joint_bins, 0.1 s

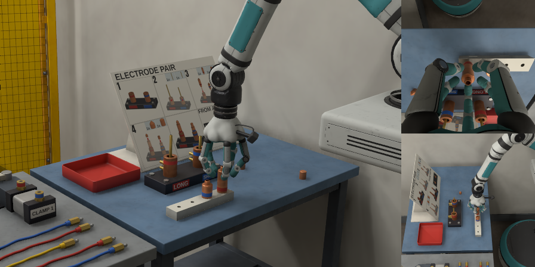R joints -9 44 112 0 24 -24, 531 72 81, 0 0 -100, 84 54 0, 38, tips 0 -27 146, 26 -8 146, 16 22 146, -16 22 146, -26 -9 147. Torso joints 841. Camera -515 1296 714, 64 -70 -31, -73 -69 3

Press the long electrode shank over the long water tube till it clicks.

128 128 128 128 128 128 62 128 128 128 128 128 128 128 128 128 128 128 128 128 128 128 128
